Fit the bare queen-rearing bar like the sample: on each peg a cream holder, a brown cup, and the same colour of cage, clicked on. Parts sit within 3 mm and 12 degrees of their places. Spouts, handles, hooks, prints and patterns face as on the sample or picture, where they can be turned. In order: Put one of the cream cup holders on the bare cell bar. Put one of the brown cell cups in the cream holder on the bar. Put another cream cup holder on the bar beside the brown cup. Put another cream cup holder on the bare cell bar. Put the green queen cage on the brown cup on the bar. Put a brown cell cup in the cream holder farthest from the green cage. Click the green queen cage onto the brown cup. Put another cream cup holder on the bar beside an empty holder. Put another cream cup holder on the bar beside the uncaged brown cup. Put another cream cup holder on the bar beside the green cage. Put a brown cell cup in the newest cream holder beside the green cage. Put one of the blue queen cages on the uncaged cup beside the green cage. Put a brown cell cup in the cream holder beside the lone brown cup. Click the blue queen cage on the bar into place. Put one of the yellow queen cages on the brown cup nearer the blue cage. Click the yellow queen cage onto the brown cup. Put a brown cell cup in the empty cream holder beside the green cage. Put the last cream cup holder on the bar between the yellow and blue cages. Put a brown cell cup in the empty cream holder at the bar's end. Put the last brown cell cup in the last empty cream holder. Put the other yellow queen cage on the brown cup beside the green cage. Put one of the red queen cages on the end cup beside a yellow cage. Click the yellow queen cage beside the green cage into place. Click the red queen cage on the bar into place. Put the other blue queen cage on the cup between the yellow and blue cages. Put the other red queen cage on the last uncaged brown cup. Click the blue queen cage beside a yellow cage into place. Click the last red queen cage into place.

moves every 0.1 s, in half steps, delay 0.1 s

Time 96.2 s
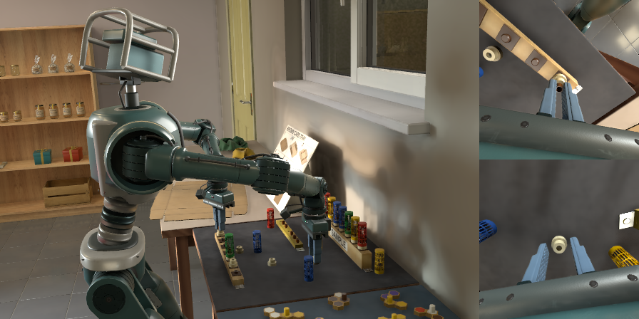C514 R550665618500600499482501598035e516584556 L478658668501600500435500576010e461590740

hold
hold
hold
R500500500500500500478 L500500500500500500525
hold
hold
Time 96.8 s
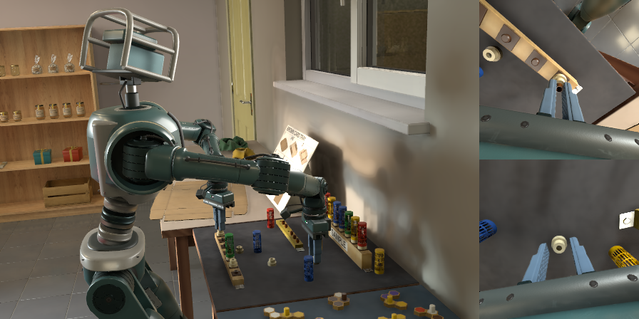C514 R550665618500600499482501598034e516584556 L478658668501600500435500576010e461590740

hold
hold
hold
R500500500500500500495
R497486499 L500486500
R493468495500498500500 L502470499
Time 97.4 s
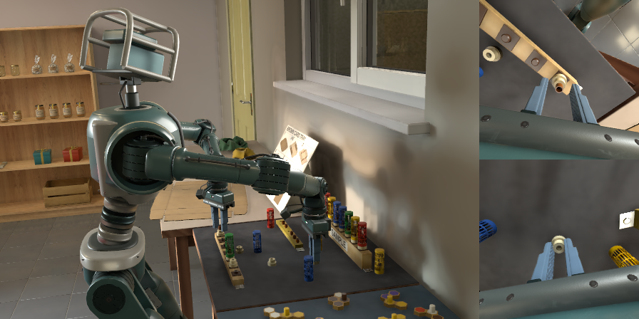C514 R550665618500600499482501598017e516584556 L478658668501600500435500576035e461590740

R475450488500494500500 L509460488500508500500
R454438482500488500500 L518458474500516500500
R446434477500486500500 L525470459500524500500
R446442477501486502500 L531490452500530500500
R445462478501486502500 L531504449500530500500
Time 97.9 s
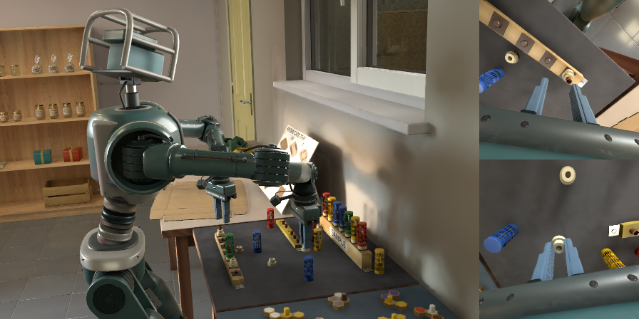C514 R541652614501600500474501597017e515576546 L481649663501600500444500583035e467586737

R437482475501484502500 L529512452500528500500
R422494470499478503500 L530524450500530500500e544508451
R409498463500476500500 L530536447498532501500e541514446
R401498460500474500500 L529540452500528500500e534518450
R398500460501474502500 L524540460500524500500e526518456
